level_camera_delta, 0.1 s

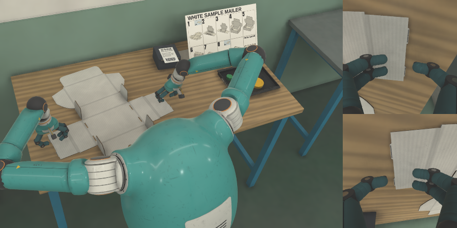R 95 1286 1240, -26 96 13, -81 -14 -57, 40, tips 0 -29 129, 12 28 130, -12 28 130. L -367 1286 947, 12 99 6, -83 14 -54, 40, tips 0 30 129, 12 -28 130, -12 -28 130. Base. Camera 2123, 7 75 66, 100 -10 0

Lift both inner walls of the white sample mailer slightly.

R498510500500500500501t500499500i500500500m500500500 L501510500500499500501t500500500i500500500m500500500 B500500500
